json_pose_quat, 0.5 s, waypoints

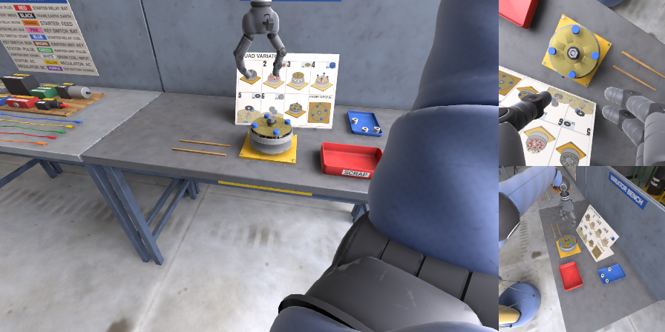R 662 -617 261, 0 0 -100, 49 87 0, 79, tips 0 -58 177, 15 43 173, -15 43 173. Base. Head -43 39. Camera 117 -66 483, 57 -53 -63, -68 -73 0
{"arm": {"position": [0.662, -0.617, 0.261], "rotation": [0.000, 0.252, 0.968, -0.002], "gripper": 0.079, "thumb": [0.000, -0.058, 0.177], "index": [0.015, 0.043, 0.173], "middle": [-0.015, 0.043, 0.173]}, "base": [0.000, 0.000, 0.000], "head": [-0.748, 0.678]}

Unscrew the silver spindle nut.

{"arm": {"position": [0.644, -0.615, 0.241], "rotation": [0.001, 0.380, 0.925, -0.001], "gripper": 0.045, "thumb": [0.000, -0.036, 0.160], "index": [0.015, 0.028, 0.160], "middle": [-0.015, 0.028, 0.160]}}
